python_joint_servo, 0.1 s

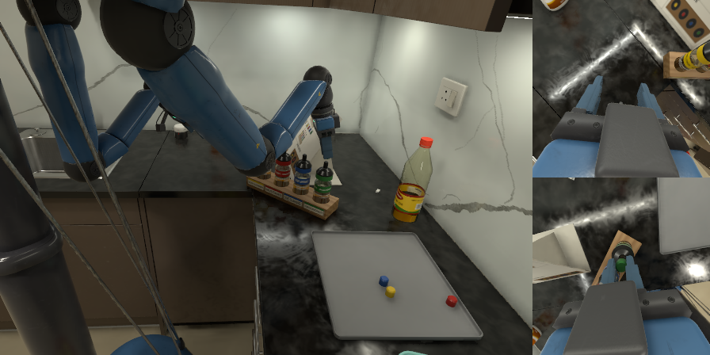R joints -12 36 83 -13 -109 50, 648 -142 210, 19 -17 -97, -68 -73 0, 20. L joints 19 -7 130 12 -86 -16, 480 307 183, 62 0 -78, 0 -100 0, 64. Torso joints 776. Base. Camera -138 -650 616, 63 61 -48, 71 -70 5
right.servo_j([-0.208, 0.621, 1.449, -0.219, -1.910, 0.868])
right.gripper.move(0.020)
left.servo_j([0.337, -0.129, 2.277, 0.206, -1.506, -0.279])
left.gripper.move(0.064)
torso.move(0.776)
base.move(0.000, 0.000, 0.000)

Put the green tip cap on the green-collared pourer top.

right.servo_j([-0.208, 0.614, 1.434, -0.218, -1.889, 0.873])
right.gripper.move(0.014)
